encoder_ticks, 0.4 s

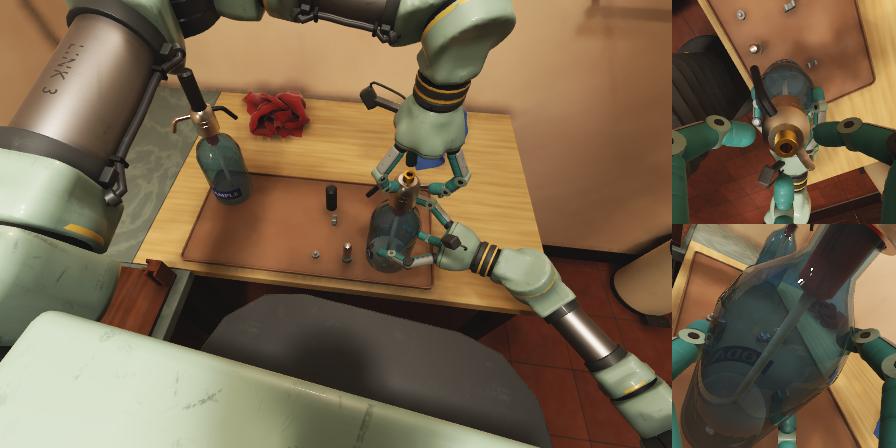R joints 20 37 -45 103 -85 34 -166, 462 -24 923, 34 92 -20, 94 -34 1, 106, tips 0 -71 146, 50 28 148, -46 30 147. L joints 103 11 -98 100 -108 99 68, 442 -18 1084, 0 0 -100, 98 19 0, 53, tips 0 35 136, 30 -17 136, -30 -17 136. Torso joints 448. Base. Head 14 57. Camera 93 16 1470, 53 14 -84, 25 -97 0
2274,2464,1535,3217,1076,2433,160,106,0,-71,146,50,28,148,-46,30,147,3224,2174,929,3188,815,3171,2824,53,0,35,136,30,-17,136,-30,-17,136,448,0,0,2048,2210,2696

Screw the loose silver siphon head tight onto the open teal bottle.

2269,2459,1539,3209,1087,2438,147,91,1,-30,145,25,0,141,-40,3,145,3180,2174,977,3178,751,3234,3401,53,0,35,136,30,-17,136,-30,-17,136,448,0,0,2048,2210,2696
